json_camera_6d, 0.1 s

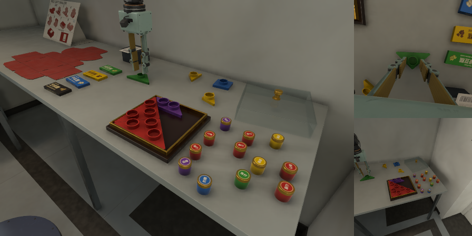R -176 -246 964, -1 82 57, -79 -35 50, 51. Base. Camera 1236, 1 -82 -57
{"arm": {"position": [-0.176, -0.246, 0.964], "rotation": [-0.609, 0.446, -0.656, -0.793, -0.353, 0.496], "gripper": 0.051}, "base": [0.000, 0.000, 0.000]}

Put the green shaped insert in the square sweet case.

{"arm": {"position": [-0.175, -0.233, 0.971], "rotation": [-0.609, 0.446, -0.656, -0.793, -0.354, 0.496], "gripper": 0.051}, "base": [0.000, 0.000, 0.000]}
